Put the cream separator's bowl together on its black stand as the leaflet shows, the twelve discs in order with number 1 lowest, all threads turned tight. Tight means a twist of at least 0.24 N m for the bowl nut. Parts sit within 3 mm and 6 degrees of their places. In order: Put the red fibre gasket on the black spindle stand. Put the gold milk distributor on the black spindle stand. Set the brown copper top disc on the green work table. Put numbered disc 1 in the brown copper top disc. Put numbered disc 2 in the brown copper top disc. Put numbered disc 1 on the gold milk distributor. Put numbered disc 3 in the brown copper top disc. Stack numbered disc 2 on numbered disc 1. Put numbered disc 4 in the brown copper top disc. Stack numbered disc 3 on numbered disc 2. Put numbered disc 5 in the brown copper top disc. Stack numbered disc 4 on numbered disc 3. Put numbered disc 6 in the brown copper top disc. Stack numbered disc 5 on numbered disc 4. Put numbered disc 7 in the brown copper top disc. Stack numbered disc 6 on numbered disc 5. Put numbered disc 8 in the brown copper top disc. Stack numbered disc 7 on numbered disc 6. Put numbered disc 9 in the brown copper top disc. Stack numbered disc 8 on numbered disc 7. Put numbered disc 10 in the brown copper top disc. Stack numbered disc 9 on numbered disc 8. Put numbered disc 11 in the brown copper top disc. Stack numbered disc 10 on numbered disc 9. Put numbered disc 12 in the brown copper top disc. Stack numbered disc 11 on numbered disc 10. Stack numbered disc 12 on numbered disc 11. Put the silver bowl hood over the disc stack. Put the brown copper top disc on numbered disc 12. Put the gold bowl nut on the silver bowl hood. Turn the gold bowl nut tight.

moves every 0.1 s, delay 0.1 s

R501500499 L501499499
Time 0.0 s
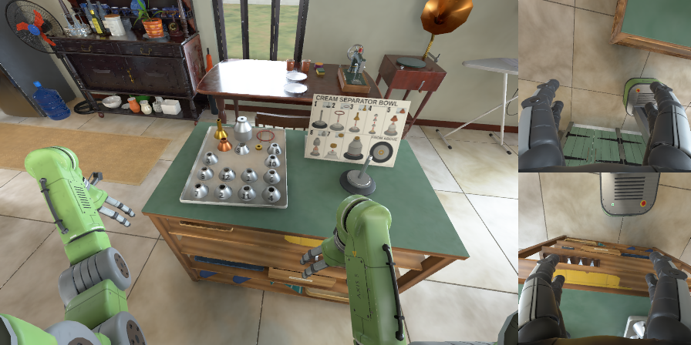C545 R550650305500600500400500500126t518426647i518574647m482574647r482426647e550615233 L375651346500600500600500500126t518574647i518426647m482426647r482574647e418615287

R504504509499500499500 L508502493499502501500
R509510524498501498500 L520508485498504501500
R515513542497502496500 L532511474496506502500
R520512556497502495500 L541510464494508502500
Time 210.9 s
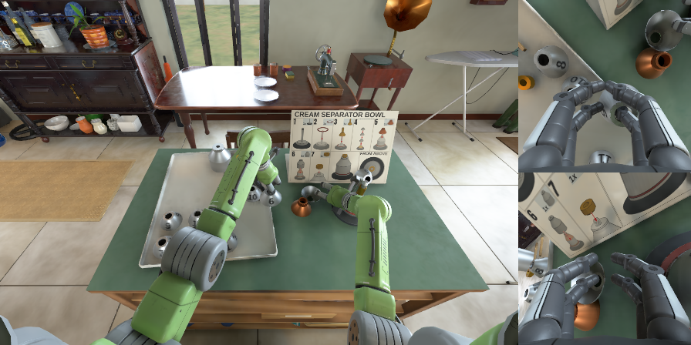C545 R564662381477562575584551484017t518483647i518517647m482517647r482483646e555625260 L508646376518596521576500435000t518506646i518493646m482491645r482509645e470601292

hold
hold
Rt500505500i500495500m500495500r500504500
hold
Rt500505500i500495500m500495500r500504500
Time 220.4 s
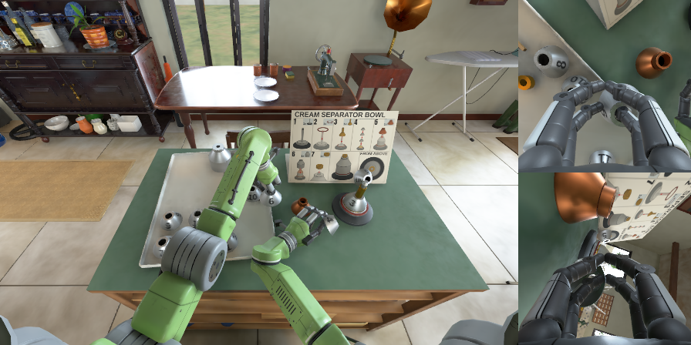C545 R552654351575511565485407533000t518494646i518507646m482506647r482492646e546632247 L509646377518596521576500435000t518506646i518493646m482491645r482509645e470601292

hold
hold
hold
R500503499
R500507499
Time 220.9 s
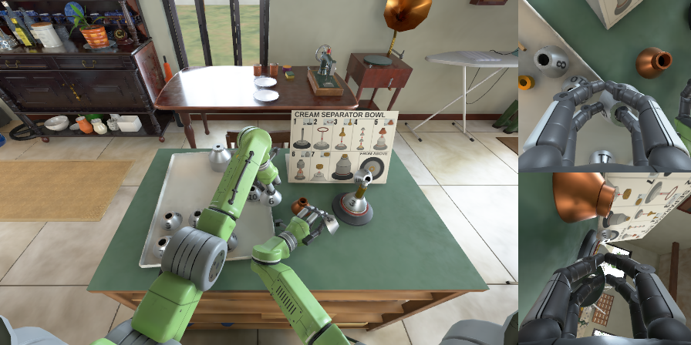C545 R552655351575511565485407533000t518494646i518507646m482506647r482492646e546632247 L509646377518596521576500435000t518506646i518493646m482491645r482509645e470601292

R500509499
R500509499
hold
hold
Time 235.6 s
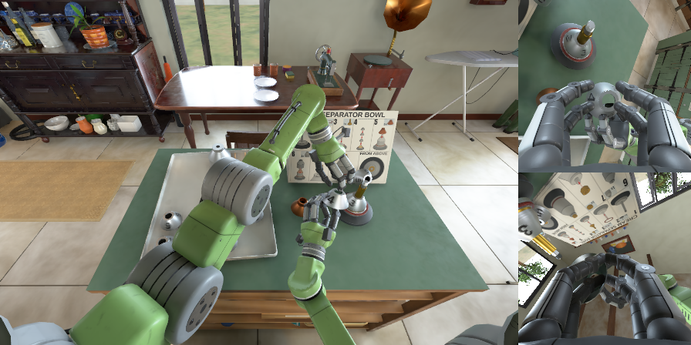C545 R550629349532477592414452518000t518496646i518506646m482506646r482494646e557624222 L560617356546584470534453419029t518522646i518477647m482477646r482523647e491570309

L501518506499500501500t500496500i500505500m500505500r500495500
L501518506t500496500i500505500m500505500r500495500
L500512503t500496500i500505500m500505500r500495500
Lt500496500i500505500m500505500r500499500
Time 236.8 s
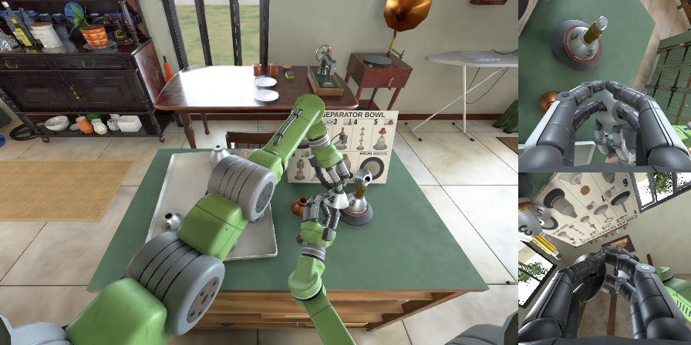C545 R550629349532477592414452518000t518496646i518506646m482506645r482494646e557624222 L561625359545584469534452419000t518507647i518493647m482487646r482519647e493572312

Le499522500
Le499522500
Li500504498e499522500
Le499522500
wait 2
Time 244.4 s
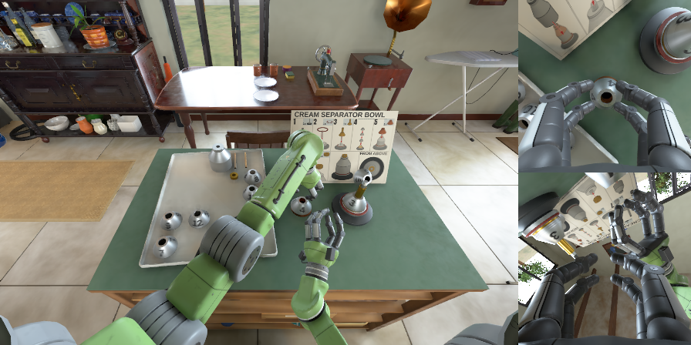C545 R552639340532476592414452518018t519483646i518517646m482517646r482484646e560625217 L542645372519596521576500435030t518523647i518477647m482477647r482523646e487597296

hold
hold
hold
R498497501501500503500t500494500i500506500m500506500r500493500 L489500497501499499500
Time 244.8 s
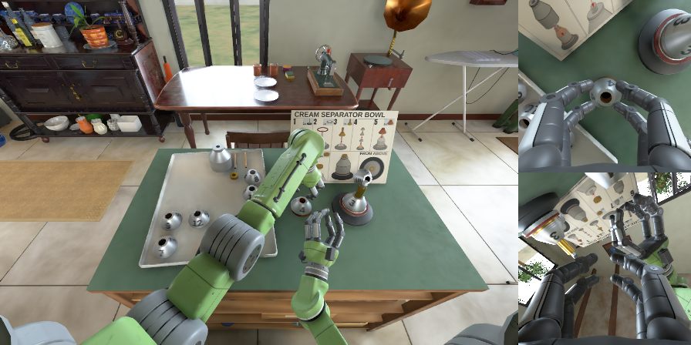C545 R552639340532477592414452518018t519483646i518517646m482517646r482484646e560625216 L542646372518596521576500435030t518523647i518477647m482477647r482523646e487597296

R497496503501501507500t500488500i500512500m500512500r500488500 L478502495501499497500
R496493507500503512500t500484500i500517500m500516500r500483500 L464504494501498494500
R495492509500504515500t500483500i500518500m500518500r500482500 L454505493501498492500
R495490511500504518500t500483500i500519500m500519500r500481500 L446507492501497491500
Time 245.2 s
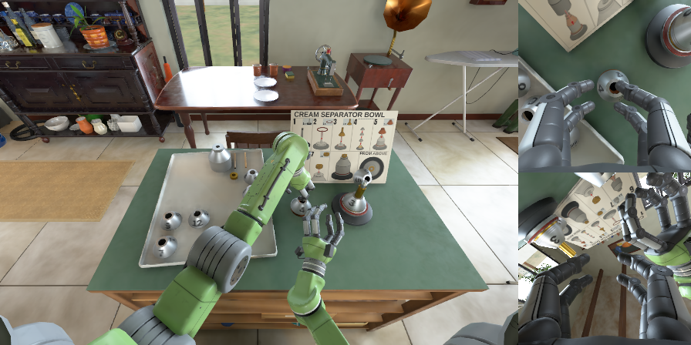C545 R551637344539482590425437520056t519464647i518535646m482535646r482465646e560626220 L527647370526594524577494437030t518523647i518477647m482477647r482523646e477605290

R495491511500504518500t500482500i500519500m500519500r500481500 L445508491500497490500
R496491511500504519500t500482500i500519500m500519500r500481500 L445508491500497490500
R496491511500505519500t500483500i500518500m500518500r500482500 L445508492501497491500
R496491512500505519500t500487500i500513500m500513500r500487500 L447508492501497491500
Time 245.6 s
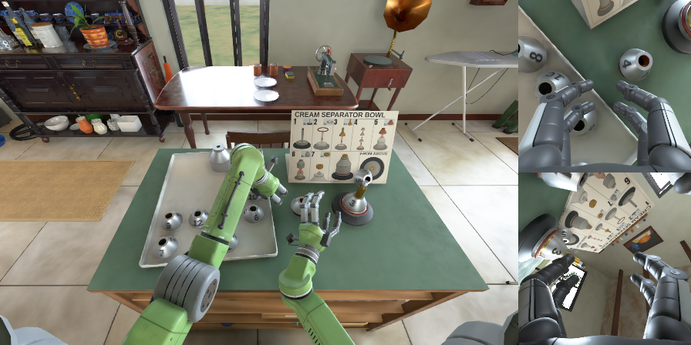C545 R551634348547492588443421523096t519444647i518556647m482556647r482444647e558626226 L508650368536589526579485440030t518523647i518477647m482477647r482523646e463614280

R496492512499504518500 L452508492501498491500
R496492512499504518500 L466511495500499494500
R497492512500504518500 L481514497500499497500
R498493513500504519500t500501500 L493511499
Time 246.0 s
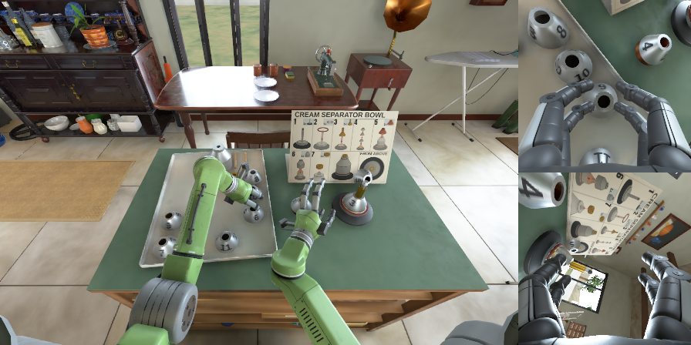C545 R550631353552505585467409526110t519436647i518563647m482563647r482437647e555626233 L494654366544585528578479441030t518523647i518477647m482477647r482523646e455618274

R499494512500504519500
R498494511500504519500
R498495510500504519500
R497495510500504519500
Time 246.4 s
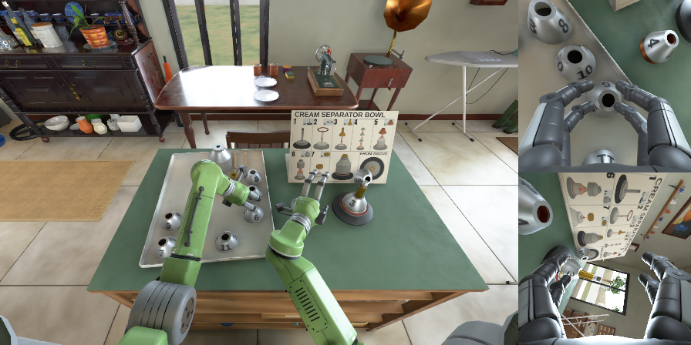C545 R549630358554519582494404527109t519437647i518563647m482563647r482437647e551625239 L493656366544585528578479442030t518523647i518477647m482477647r482523646e455619274

R498495510500505518500
R498495511500505518500
R499496512500504519500
R499497512500504519500
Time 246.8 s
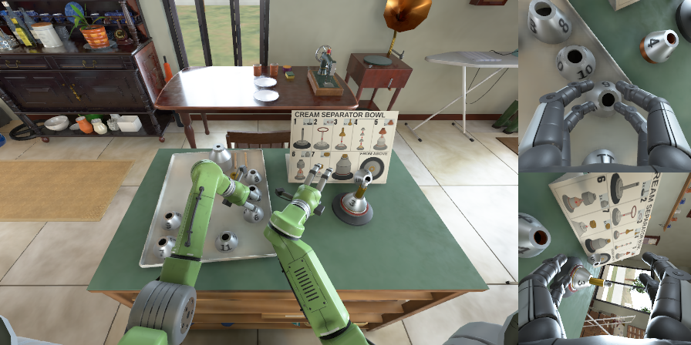C545 R548629363552533579521406526109t519437647i518563647m482563647r482437647e548623246 L493656366544585528578479442030t518523647i518477647m482477647r482523646e455619274

R499497511500504519500
R498498510500504518500
R499498509500504518500
R498500508500504519500
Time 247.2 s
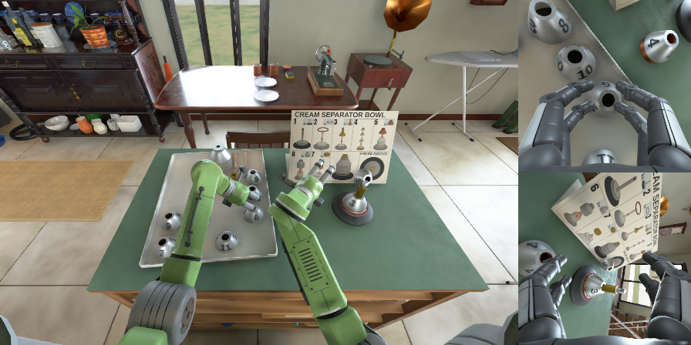C545 R547628368545547575549416523109t519437647i518563647m482563647r482437647e546621252 L493656366544585528578479442030t518523647i518477647m482477647r482523646e455619274

R499501508500504519500
R498502507500504519500
R499503506500504519500
R498506506500504519500
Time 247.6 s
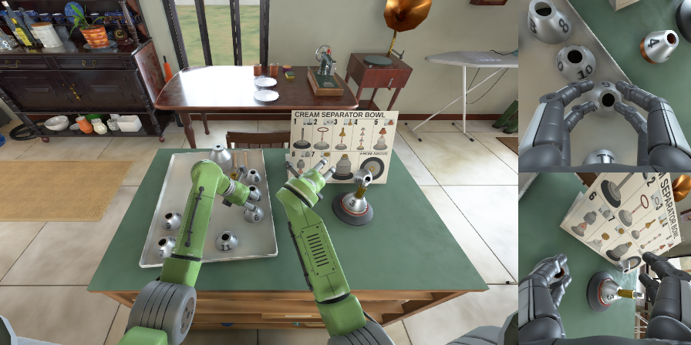C545 R546630371537557573569430520109t519437647i518563647m482563647r482437647e545619256 L493656366544585528578479442030t518523647i518477647m482477647r482523646e455619273

R498509505500504518500
R497511503500504518500
R497513501500504519500
R497516500500504519500
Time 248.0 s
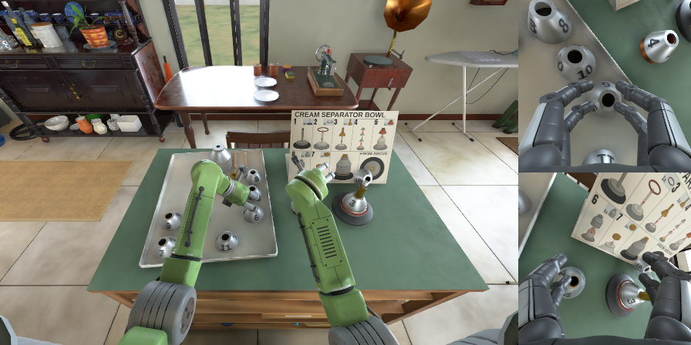C545 R545636373523566571588454514109t519437647i518563647m482563647r482437647e546619257 L493656366544585528578479442030t518523647i518477647m482477647r482523646e455619273

R497517499501504518500
R497518497501504518500
R497519497500504518500
R497519497500503519500
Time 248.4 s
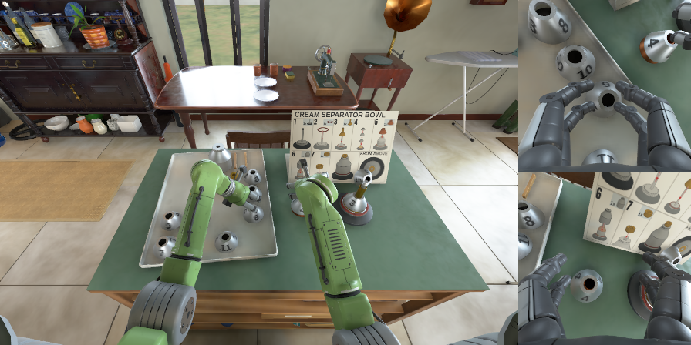C545 R543644373510570571597478509109t519437647i518563647m482563647r482437647e547620255 L493656366544585528578479442030t518523647i518477647m482477647r482523646e455619274

R497519498500503518500
R498521497500503516500
R498524498500503513500
R499525498
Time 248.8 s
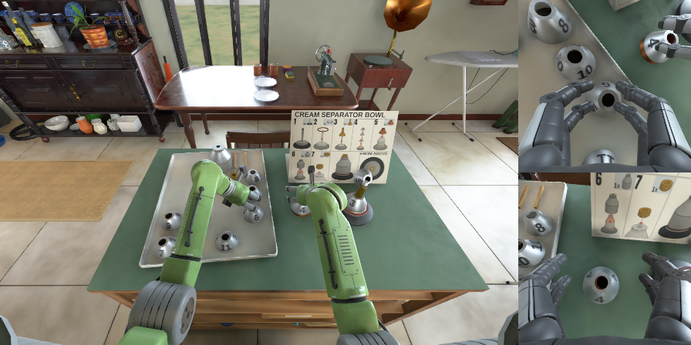C545 R542652372498571571600497505109t519437647i518563647m482563647r482437647e548622252 L493656366544585528578479442030t518523647i518477647m482477647r482523646e455619274

R499522499501501503500
R499514499
hold
R500499499
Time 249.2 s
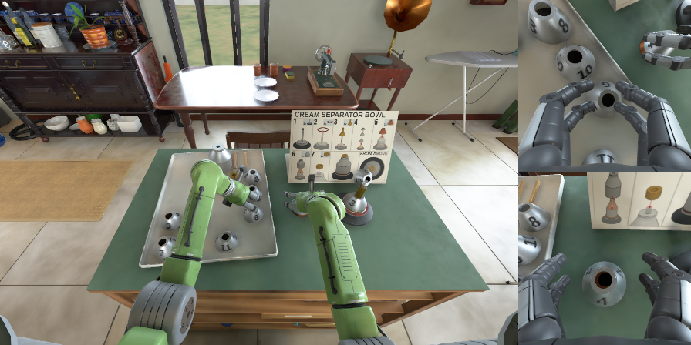C545 R542658372497570571600500504109t519437647i518563647m482563647r482437647e549624251 L493656366544585528578479442030t518523647i518477647m482477647r482523646e455619274

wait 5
L501499499
hold
hold
hold
L499506503t500495500i500505500m500505500r500496500
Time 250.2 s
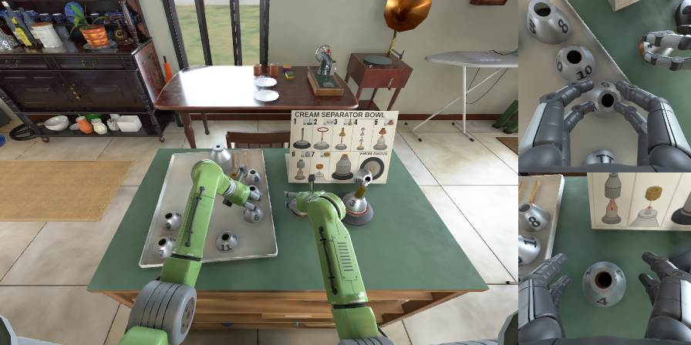C545 R542658372497570571600500504109t519437647i518563647m482563647r482437647e549624251 L493656366544585528578479442030t518523647i518477647m482477647r482523646e455619274

L499512507
L497515510t500495500i500505500m500505500r500496500
L495514511t500495500i500505500m500505500r500496500
L496509507t500495500i500505500m500505500r500496500
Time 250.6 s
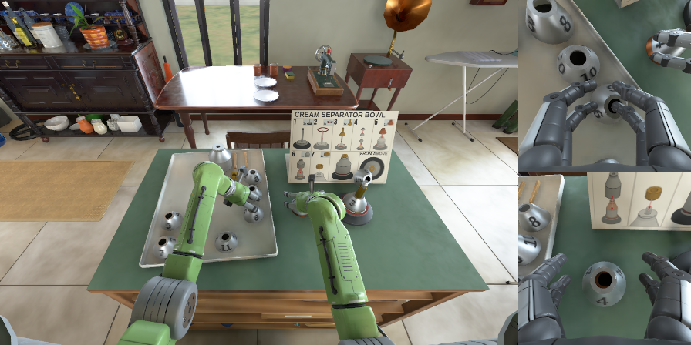C545 R542658372497570571600500504109t519437647i518563647m482563647r482437647e549624251 L492662370544586527578478442016t518515647i518483647m482484647r482518646e455619277

Lt500495500i500505500m500505500r500496500
Lt500495500i500505500m500505500r500495500
Lt500495500i500505500m500500499r500495500
Lt500495500i500505500m500499500r500498500
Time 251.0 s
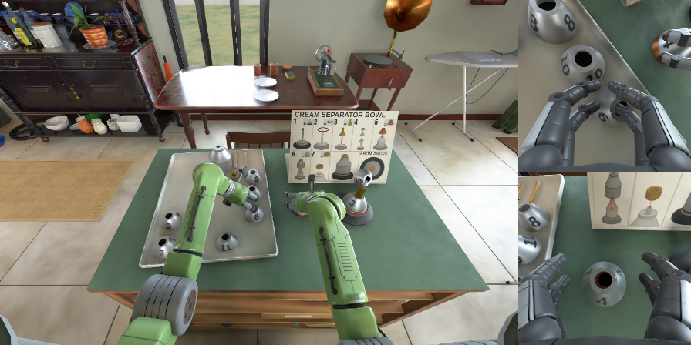C545 R542658372497570571600500504109t519437647i518563647m482563647r482437647e549624251 L492662370544585528578479442006t518510647i518488647m482486647r482515647e455620277

Lt500495500i500505500r500500499
L500500499500501500500t500496500i500506500
Lt500499499i500502499m500502499r500497499
Lt500495497i500507496m500509497r500490497
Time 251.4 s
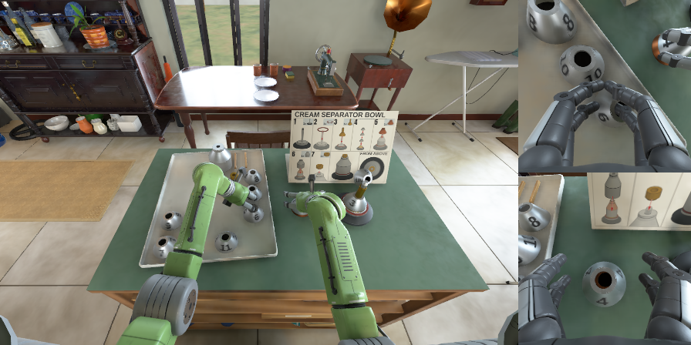C545 R542658372497570571600500504109t519437647i518563647m482563647r482437647e549624251 L492662370544586527578479441000t518506647i518492647m482485647r482514646e455620277

R500500498t500503500i500497500m500498500r500502500 Lt500496498i500505497m500507498r500492498
R500504498t500508500i500492500m500492500r500508500 L500499499
R499509497t500502500i500497500m500498500r500502500
R499511497t500501501i500497501m500497501r500503501
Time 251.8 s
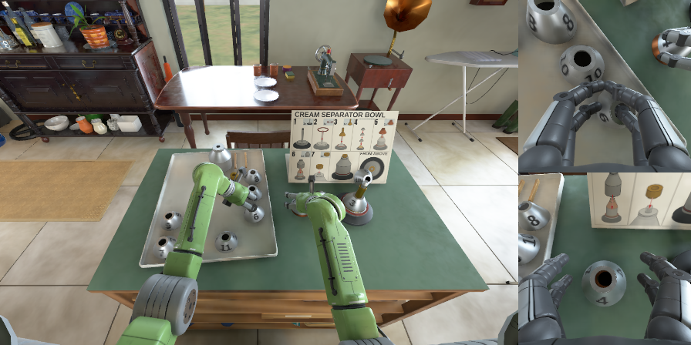C545 R541660372497570571600500504099t519443647i518558647m482558647r482442647e549624251 L492662370544586527578479441000t518505646i518493646m482489646r482510645e455620277

R499511497t500501500i500496500m500497500r500503500
hold
R500502499t500503499 L500498499
Rt500503500i500498500m500497500r500503500 L500493499
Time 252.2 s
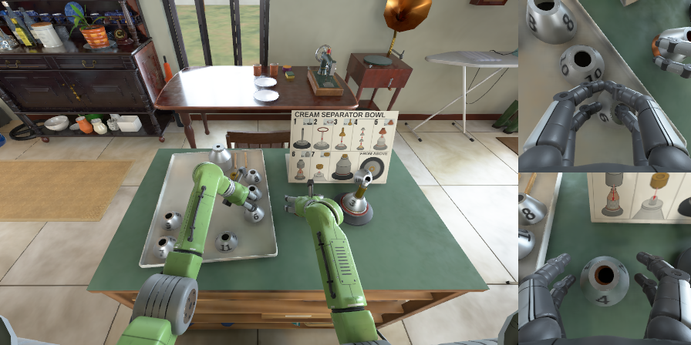C545 R541663371497570571600500504094t519444647i518554647m482555647r482445647e549625250 L492662370544586527578479441000t518505646i518493646m482489646r482510645e455620277

Rt500503500 L500486499
Rt500501500i500496500m500497500r500503500 L500477499
Ri500499500m500499500r500501500 L500472499
Rt500501500i500497500m500497500r500503500 L500474499t500498498
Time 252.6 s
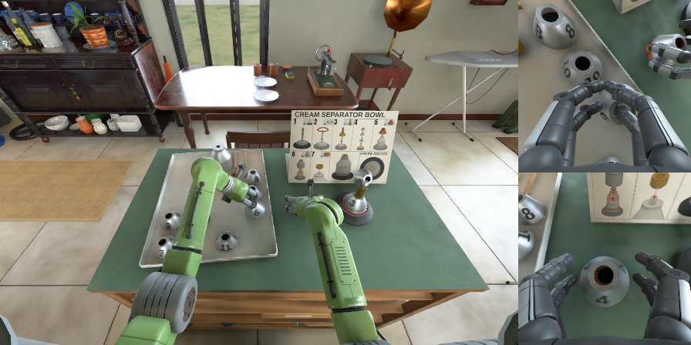C545 R541663371497570571600500504089t519446647i518551647m482552647r482448647e549625250 L492654370544585527578479441000t518505646i518493646m482490646r482509645e455617278

Rt500502500i500497500m500497500r500503500 L500481499i500504498
Rt500501500i500501500m500501500r500499500 L500490499t500498499
Rm500502500r500498500
hold
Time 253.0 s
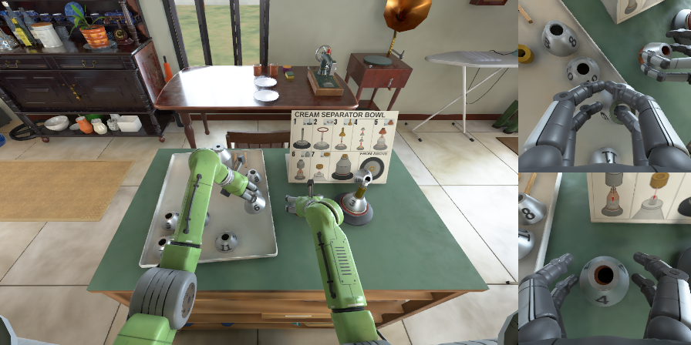C545 R541663371497570571600500504088t519447647i518552647m482552647r482448647e549625250 L492649370544586527578479441000t518506646i518493646m482490646r482509645e455614279

Lt500497499
Rt500503500i500498500m500498500r500502500
R499499499t500506500i500495500m500492500r500508500
R498499499m500491500r500509500
Ri500495500m500496500r500504500
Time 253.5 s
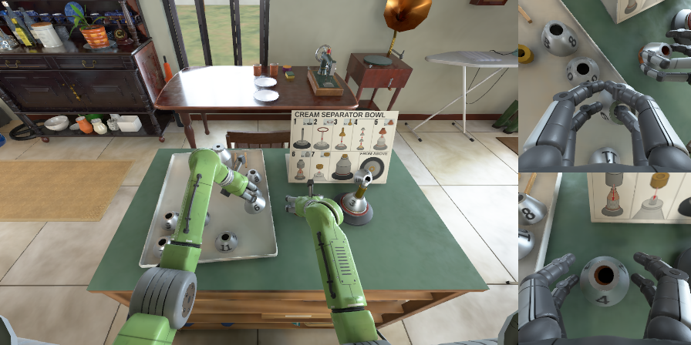C545 R541663371497570571600500504080t519452647i518548647m482547647r482453647e549625250 L492649370544586527578479441000t518506646i518493646m482490646r482509645e455614279

Ri500495500m500501500r500504500
Rt500501500m500501500r500499500 Li500503499
Rt500502500
Rt500503500r500499500 Lt500498499
Rt500501500i500497500m500497500r500504500
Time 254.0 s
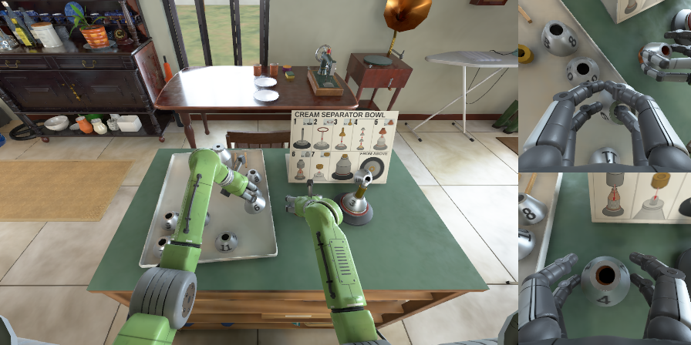C545 R541663371497570571600500504072t519455647i518544647m482548647r482453647e549625250 L492649370544586527578479441000t518506646i518493646m482490646r482509645e455614279

Rt500501500i500496500m500496500r500505500
R500498499t500502500i500499500m500498500r500502500
R500490499i500497500m500497500r500503500
R500479499
R500465499
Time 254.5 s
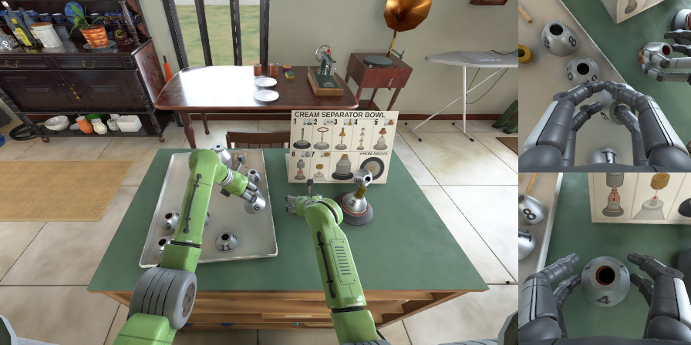C545 R541661371497570571600500504067t519457647i518540647m482547647r482455647e549624250 L492649370544586527578479441000t518506646i518493646m482490646r482509645e455614279

R500455498i500503500m500496500
R500448499m500495500e500488511
R500445499m500494500
R505444500r500504500
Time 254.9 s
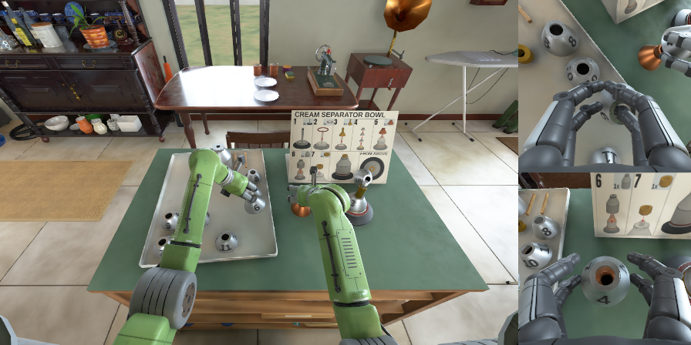C545 R541639371497570571600500504069t519457647i518542647m482546647r482455647e548619253 L492649370544586527578479441000t518506646i518493646m482490646r482509645e455614279

R513447499m500494499r500504499
R528457499499500502500m500493499r500505499
R540470499499500505500r500506499
R550483499499500506500m500493500
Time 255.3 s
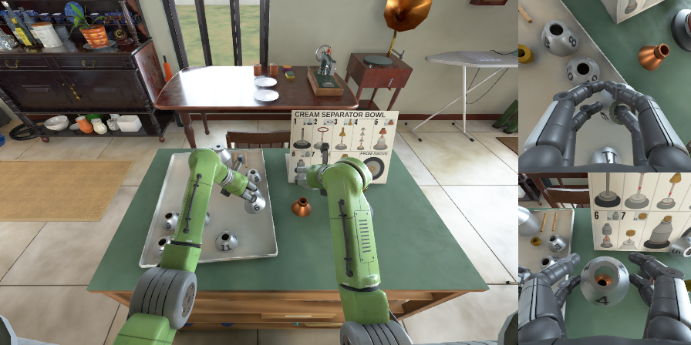C545 R549623371496570571600502504069t519457647i518542647m482545646r482454646e550613258 L492649370544585527578478441000t518506646i518493646m482490646r482509645e455614279

R554493498500500506500r500507500
R556498498500500506500m500493500r500508500
R556500498500500505500m500492500
R555500499500500505500r500509500
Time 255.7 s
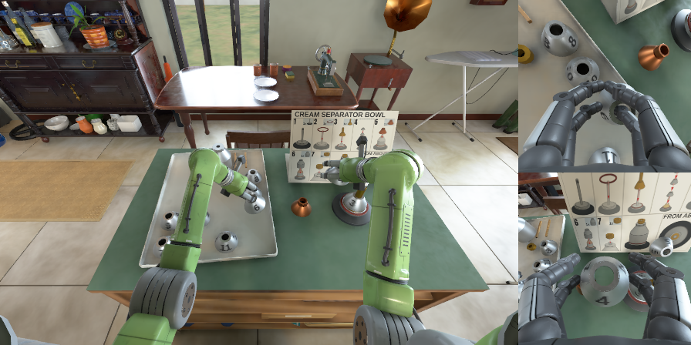C545 R571620371489570570599511504069t519457647i518543647m482545646r482454646e556610262 L492649370544585527578479441000t518506646i518493646m482490646r482509645e455614279

R551504498500500505500
R536517498500501504500m500491500r500510500 Li500504498
R519531498 Lt500497499
R507534499m500490500r500510500
